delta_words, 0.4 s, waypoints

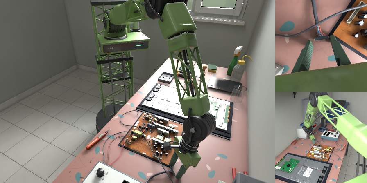R 151 663 422, -26 96 -9, -32 0 95, 46. Base. Camera 1468, 0 55 84, 100 0 0

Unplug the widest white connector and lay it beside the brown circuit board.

R right 5 up 25 away 5 tipaway 0 open 5 B500500499
